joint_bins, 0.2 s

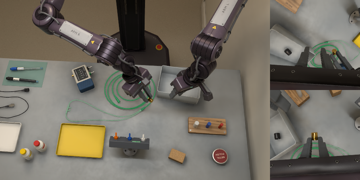R joints 75 18 -75 78 -66 -16 -88, 592 56 915, 29 41 -87, 75 -66 -6, 15. L joints 104 36 -110 75 -66 27 -22, 598 168 950, 4 -33 -94, 41 -85 31, 28. Torso joints 702. Camera 1042 14 1950, -42 0 -91, 3 100 -2

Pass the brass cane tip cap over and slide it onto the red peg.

116 147 135 149 152 135 112 0 128 127 130 121 131 147 108 66 128
